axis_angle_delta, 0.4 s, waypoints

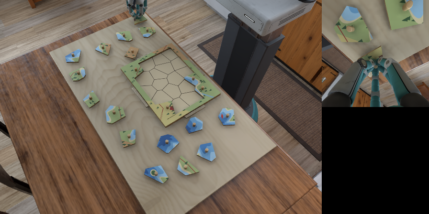R 394 -366 51, 0 0 -100, 1 -100 0, 7, tips 0 -10 148, 10 -3 147, 7 10 147, -7 10 148, -11 -3 147. Base. Camera 893 624 907, -28 -45 -85, -83 55 -1

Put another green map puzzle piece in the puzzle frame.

position: 3.6 14.8 3.6; rotation: -0.14 0.09 0.99 1.0; gripper: 0.0; thumb: 0.0 0.9 -0.4; index: -0.9 0.3 -0.5; middle: -0.6 -0.9 -0.6; ring: 0.7 -1.0 -0.6; little: 1.0 0.2 -0.5
base: 0.0 0.0 0.0
